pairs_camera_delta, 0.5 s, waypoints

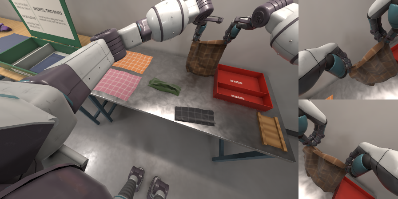R 490 -368 670, 4 39 92, 20 -90 38, 0, tips 22 52 152, 32 70 155, 6 65 152. L 317 -411 710, 7 40 91, -42 84 -34, 0, tips 22 -54 150, 32 -69 154, 6 -65 152. Base. Head 24 57. Camera 670, 0 -54 -84

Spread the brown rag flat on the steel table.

R: position x=+6 y=-36 z=-28 rotation rx=+1.8 ry=+0.2 rz=-0.5 thumb thumb_x=+3 thumb_y=+26 thumb_z=-12 index index_x=-3 index_y=-21 index_z=-9 middle middle_x=+0 middle_y=-6 middle_z=-3 | L: position x=+4 y=-35 z=-30 rotation rx=+1.8 ry=+0.2 rz=-1.2 thumb thumb_x=+3 thumb_y=-24 thumb_z=-11 index index_x=-3 index_y=+21 index_z=-9 middle middle_x=+0 middle_y=+5 middle_z=-2 | base forward=+0 left=+0 turn_left=+0.0 | head pan=-0.1 tilt=+0.0
